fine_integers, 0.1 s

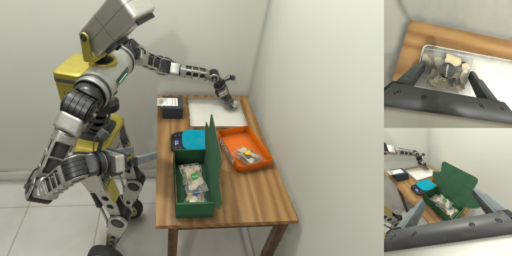R 276 -295 342, 59 75 -29, 79 -46 41, 110. L 540 547 32, 56 13 -82, 21 -98 -1, 100. Base. Camera 506 -899 971, -10 77 -63, 98 18 7
27614,-29500,34186,-18194,-14534,-16756,11000,53969,54651,3185,-29135,-3026,-9256,10007,0,0,0

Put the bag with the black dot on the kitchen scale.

27634,-29478,34199,-18197,-14537,-16752,11000,53970,54634,3061,-29220,-3059,-9172,8992,0,2,1
